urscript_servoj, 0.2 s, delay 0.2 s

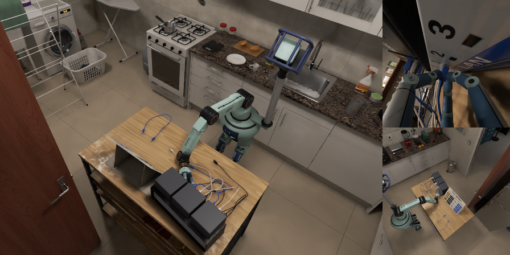R joints 8 70 71 121 72 39, 731 102 52, 68 73 -1, -15 13 -98, 5, tips 0 -18 145, 6 4 146, -4 6 141. Torso joints 291. Base. Camera 1481 641 1574, -56 -41 -72, -64 77 6
servoj([0.1345, 1.2227, 1.2419, 2.1097, 1.2651, 0.6837])
rq_move(245)
set_thumb([0.000, -0.018, 0.145])
set_index([0.006, 0.004, 0.146])
set_middle([-0.004, 0.006, 0.141])
set_torso([0.291])
set_base([0.000, 0.000, 0.0000])

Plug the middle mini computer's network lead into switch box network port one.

servoj([0.1300, 1.2483, 1.1754, 2.1042, 1.2363, 0.7214])
rq_move(233)
set_thumb([0.000, 0.005, 0.133])
set_index([-0.020, -0.011, 0.123])
set_middle([0.012, -0.007, 0.128])
set_base([0.000, 0.000, -0.0001])
